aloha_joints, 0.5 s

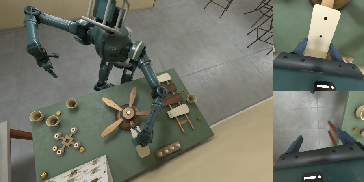R joints 132 66 -123 118 -73 88 -99, 381 -299 196, 0 0 -100, 56 83 0, 110. L joints 79 53 -66 57 76 -99 49, 545 474 121, -1 1 -100, -73 68 1, 70. Torso joints 325. Base. Camera 652 392 1024, -43 -8 -90, -40 91 11
[1.371, 0.919, -1.148, 1.000, 1.320, -1.736, 0.855, 0.64, 2.302, 1.153, -2.142, 2.059, -1.270, 1.540, -1.727, 1.00, 0.325, 0.000, 0.000, 0.000]

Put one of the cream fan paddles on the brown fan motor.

[1.323, 0.920, -1.145, 1.001, 1.318, -1.688, 0.855, 0.55, 2.302, 1.153, -2.142, 2.059, -1.270, 1.540, -1.727, 1.00, 0.325, 0.000, 0.000, 0.000]
